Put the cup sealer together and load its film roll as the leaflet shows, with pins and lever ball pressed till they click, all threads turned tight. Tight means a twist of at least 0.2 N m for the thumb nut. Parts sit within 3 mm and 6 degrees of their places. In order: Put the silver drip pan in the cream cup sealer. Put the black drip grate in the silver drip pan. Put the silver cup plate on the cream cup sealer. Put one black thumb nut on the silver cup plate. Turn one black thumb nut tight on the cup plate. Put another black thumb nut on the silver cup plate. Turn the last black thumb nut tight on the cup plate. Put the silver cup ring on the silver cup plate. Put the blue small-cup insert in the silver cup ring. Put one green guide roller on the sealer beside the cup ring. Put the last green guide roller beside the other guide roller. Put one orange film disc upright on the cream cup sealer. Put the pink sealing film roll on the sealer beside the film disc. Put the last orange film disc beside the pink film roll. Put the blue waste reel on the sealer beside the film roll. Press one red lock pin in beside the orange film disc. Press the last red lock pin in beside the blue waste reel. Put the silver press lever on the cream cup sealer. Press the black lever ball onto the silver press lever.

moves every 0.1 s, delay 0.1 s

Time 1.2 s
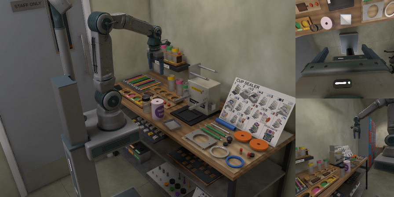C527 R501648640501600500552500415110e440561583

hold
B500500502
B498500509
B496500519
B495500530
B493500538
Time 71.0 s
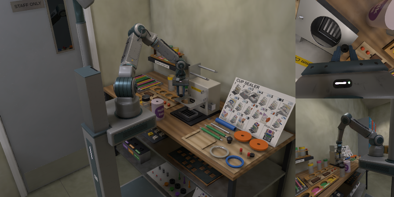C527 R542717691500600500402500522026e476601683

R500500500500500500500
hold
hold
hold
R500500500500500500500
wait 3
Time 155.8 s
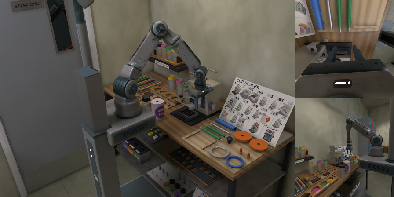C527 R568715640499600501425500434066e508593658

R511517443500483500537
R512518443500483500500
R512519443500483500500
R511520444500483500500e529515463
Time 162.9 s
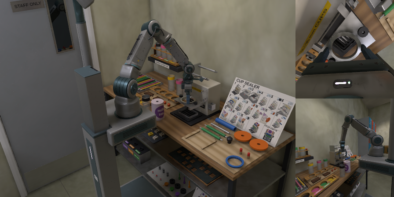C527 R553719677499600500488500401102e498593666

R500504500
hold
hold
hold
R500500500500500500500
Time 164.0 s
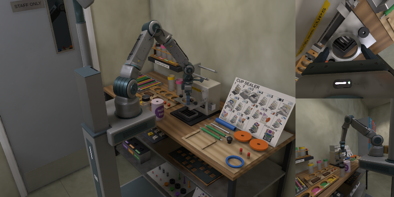C527 R553720677500600501488500401103e499593666

hold
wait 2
R500494500
R500488498
R502487492
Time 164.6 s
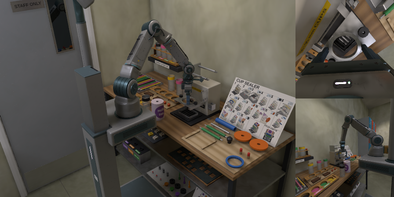C527 R553718677500600501488501401110e498593666

R505489483
R510490469
R514490455
R518491444
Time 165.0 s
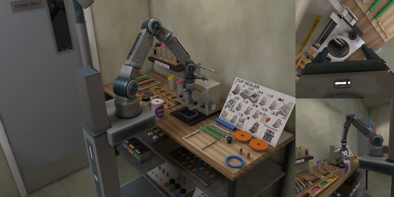C527 R556714668500600501488501401110e499589661

R520493439
R520498437
R520503438499500500496
R521509438e529509476
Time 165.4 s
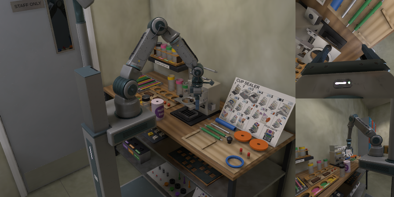C527 R564712642500600501488501401110e507586649

R521514439e531513475
R521517439e533516471
R521518440
R521519440500500500500
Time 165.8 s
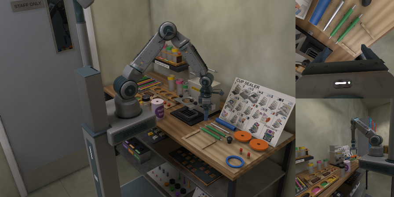C527 R574718617500600500488500401106e519590637

R521519440
R521520441
R521520441
R521520441
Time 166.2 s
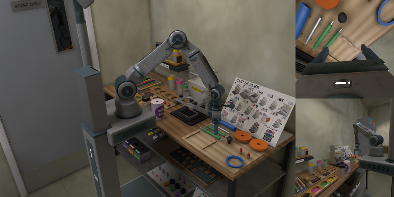C527 R583726592500600500488500401106e532599622

R522519441e522531465
R522520441
R521520442
R519518445
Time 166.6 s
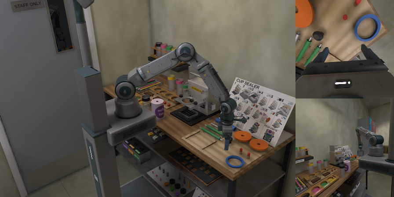C527 R592734568499600500488500401106e542612607

R517514452
R513509465
R508505477
R504502489
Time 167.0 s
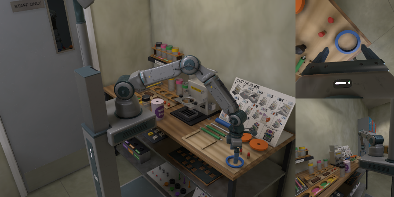C527 R599739549500600500488500401106e546625593

hold
hold
hold
R500500500
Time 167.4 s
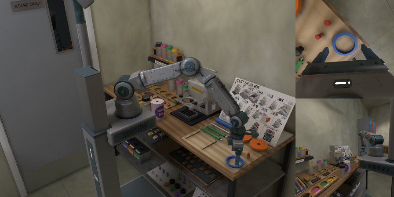C527 R599740548500600500488500401106e546627591

R500501500
R500506500
R500512500500499500500
R500516499
R500516499
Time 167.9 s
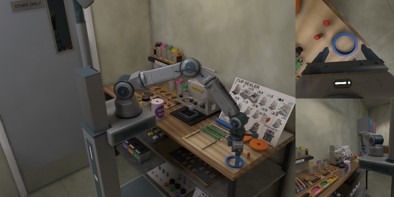C527 R600742548500600500488500401106e547628591

R500510500
hold
hold
R499500500500500500481
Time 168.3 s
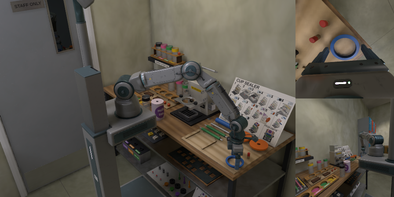C527 R600747548500600500489500401106e548631590

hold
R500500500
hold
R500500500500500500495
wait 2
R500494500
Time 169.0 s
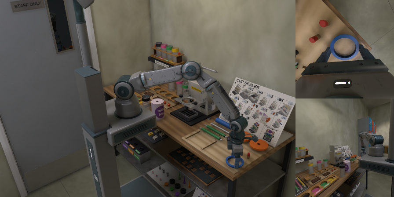C527 R600747548500600500489500401091e548631590

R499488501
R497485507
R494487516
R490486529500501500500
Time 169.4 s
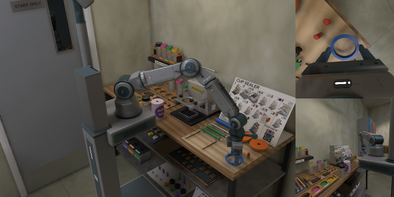C527 R599742549500600500489500401091e547628591

R485484541e493471532
R481481550500501500500
R480481554500502501500
R480480556
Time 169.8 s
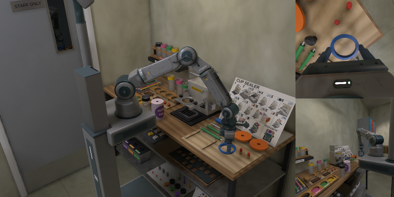C527 R592735567501600500487500401091e544616603

R479481557500501501500
R479480557500501500500
R480480556500502500500
R480480556
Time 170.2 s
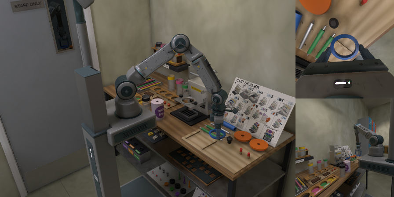C527 R583727591500600500485500401090e536603618

R480481557
R480481557501501500500e472481536
R480481557501502500500e471483536
R480481557500502501500e469484533
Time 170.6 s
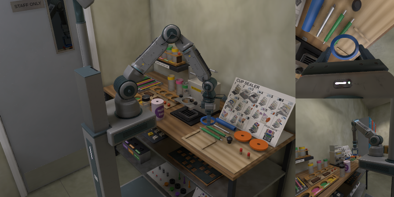C527 R574719614500600500483500401090e524593633

R480481557e468485530
R481482556500501500500e467487527
R480483557e467489526
R480487558500501500500
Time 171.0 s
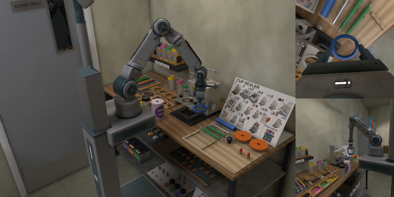C527 R565712638500600500481500402090e511587646

R481490559500502500500
R482496560
R484500558501501500500
R486506550
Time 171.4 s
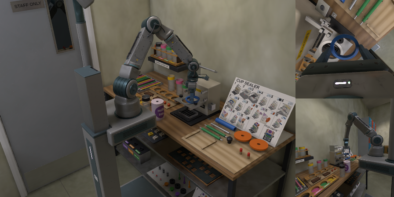C527 R557708663500600500479500402090e498585656

R489510539
R493514524
R497515511500501500500
R500509503
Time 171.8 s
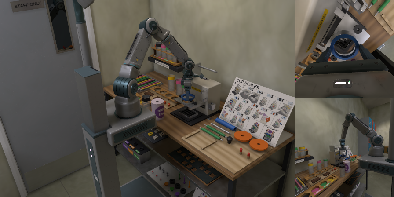C527 R553713677500600500479500402090e495589664

hold
R500500499
hold
hold
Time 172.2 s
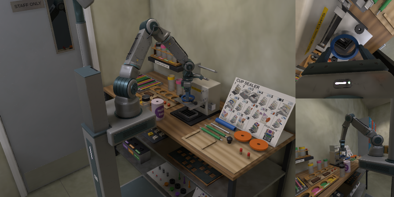C527 R553714677500600500478500402090e496590665

hold
R500500500
R500502500
R501504500
R501505500500499499500
R500505500
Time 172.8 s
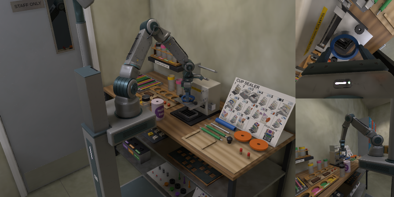C527 R553715677500600500478500402090e496591665

R499505500
R500505500
R501504500
R500504500
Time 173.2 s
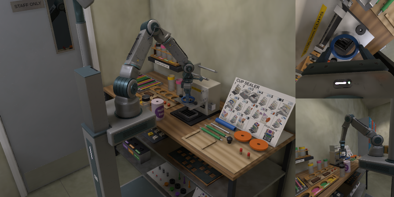C527 R553717677501600500479500402090e497592666

R500504499
R500503499
hold
hold
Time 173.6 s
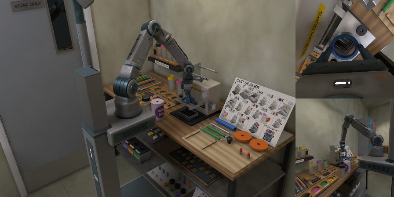C527 R553719677501600501479501402090e498592666

R500501500500500500513
hold
hold
hold
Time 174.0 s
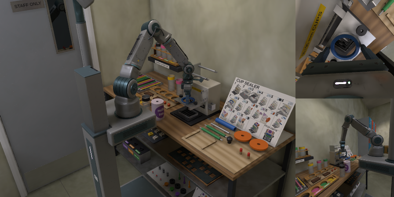C527 R553719677501600501479501402103e498592666

hold
hold
R500494500
R500488499
R501486493500502500500
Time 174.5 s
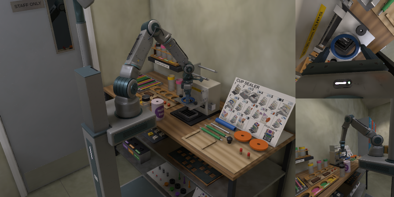C527 R553717677501600500479500402103e497592666

R501489485500504500500
R504491472500507500500e500492490
R505491458500510500500
R509491446500514500500
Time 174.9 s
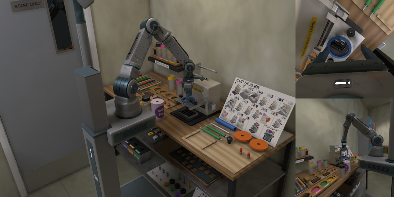C527 R554713668501600500472500404103e496589663

R512494440500516500460
R518502439500517501460
R523511442500518501460
R527523447499518500468
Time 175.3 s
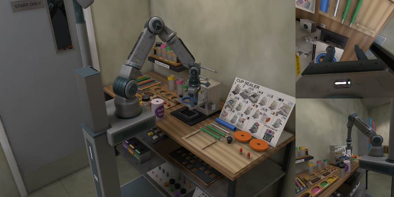C527 R560712644500600501450501413063e503586653

R529532453499518500500
R530537457500517500500e545535489
R530539460500517500500
R527537464500515499500
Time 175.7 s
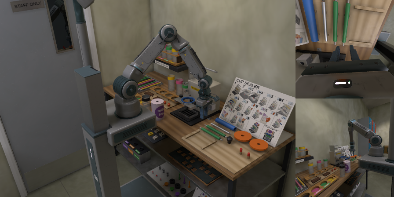C527 R573725625499600500430500429031e520597648

R524533469500513499500
R518523476500509500500
R511515485500505500500
R505506493
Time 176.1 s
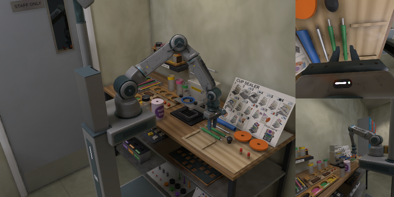C527 R582738613499600500419500441031e534611642

R501502498500501499500
hold
hold
hold
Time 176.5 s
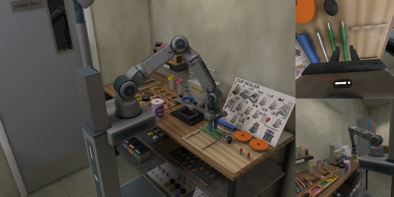C527 R583739612500600500418500443031e535612641

hold
R500505500
R500510501
R500516501499499500500
R500519500
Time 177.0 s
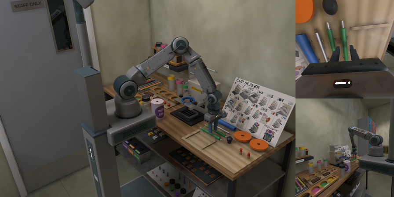C527 R583741612500600500418500442031e536613640

R499519500
R500514500
R500507500
hold
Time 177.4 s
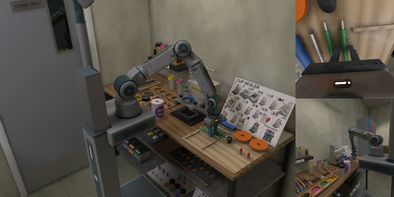C527 R583748612500600499419500442031e539618640

hold
R500500500500500500476
hold
hold
hold
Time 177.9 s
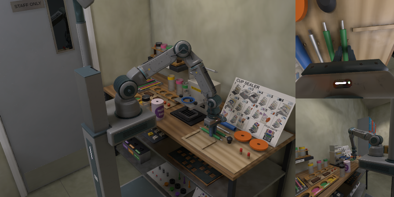C527 R583748612500600499419500442017e539619640

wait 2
R500494500
R500486501501500500500
R498479504502500497500
R495474509504500494500
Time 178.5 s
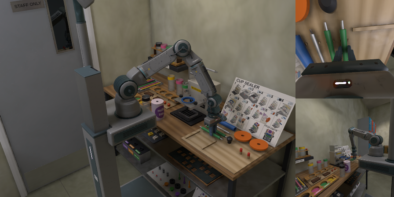C527 R583746613500600500419500442017e538617640

R493465517508500490500
R491456523510500487500e472446471
R489451529512500484500e466444462
R487453534512500483500
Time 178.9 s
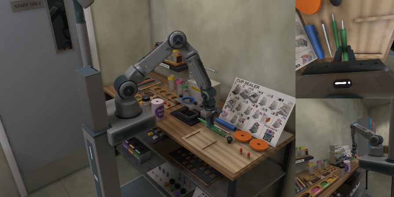C527 R580732619514599510420517443017e530599632

R487463532510500486500
R486474529508500489500e477478489
R488481529508500491500e479486517
R486481537508500489500
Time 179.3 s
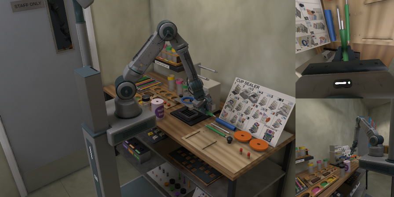C527 R574716632533591524426541447017e517583619

R482481546509500487500
R481483552510500485500
R485489556510500484500
R491495552509501486500
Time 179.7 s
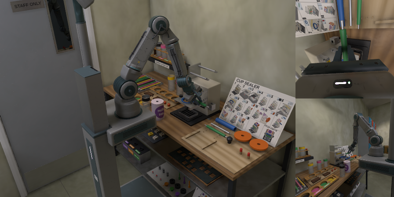C527 R567708650548580535434560454017e507580634

R497500543507501489500
R500503536506500491500
R501505533506500492500e490523548
R503506531505500493500e473533569
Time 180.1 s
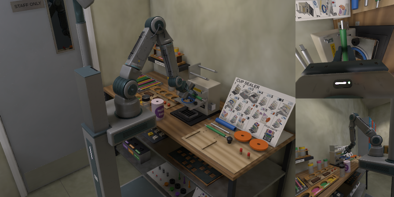C527 R564708669561567543446574461017e504585650

R504505530504500493500e455546583
R507503525503500495500e457545567
R510502517502500497500e476530537
R509502508e494514513
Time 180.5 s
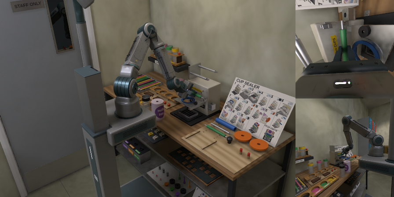C527 R565710681566559547452581466017e489601678

hold
hold
hold
hold
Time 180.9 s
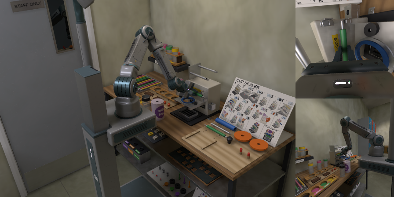C527 R568711683566558547453582467017e488604682

R501500500
R502501501
R503502501
R503504501
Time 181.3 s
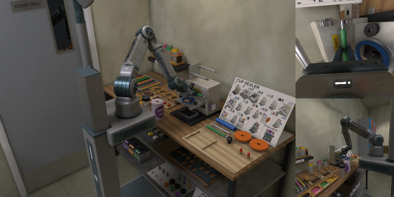C527 R568711683566558547453582467017e488604682

R502505501e499509506
R501505500e497511509
R500505500e496512509
R500505500e495512509
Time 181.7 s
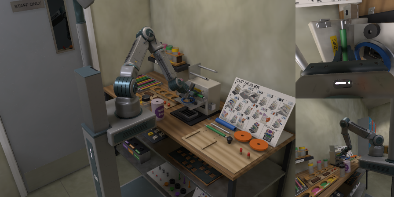C527 R569713684566558547453582467017e488607684

R500504500e495511508
hold
hold
R500500500501500500510
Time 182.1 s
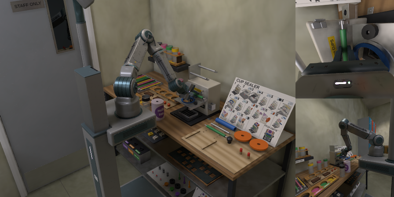C527 R569715684566558547453581467017e486611687

R499500500500500500507
R500500500500500500500
R500500500
hold
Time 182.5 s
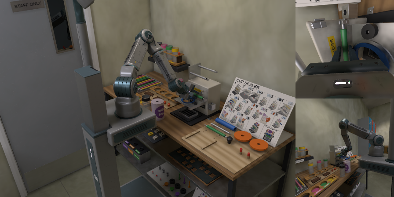C527 R569715684566558547453582467024e486611687

hold
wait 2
R495496497
R490492493
R488489489499500501500
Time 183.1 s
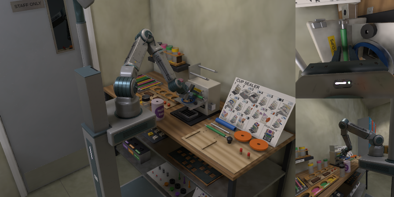C527 R568714683566558548453582467024e486611687

R489488484498500503500
R492488474495500508500
R494490463492501513500
R500497451488500517500
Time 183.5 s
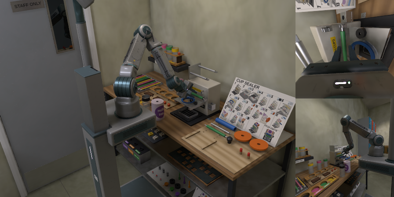C527 R564709675562565544447576463024e485602682

R506506443486500521508
R516517442485500521500
R523525447486500520500e546507474
R526533453486500519500e548524487
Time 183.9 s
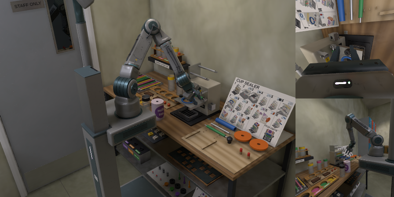C527 R568713652541586529429550450032e497591665

R528535456487500518500e547536496
R529537458488499517500e545547502
R528537460488500517500e542555503
R526534465489500515500e536554501
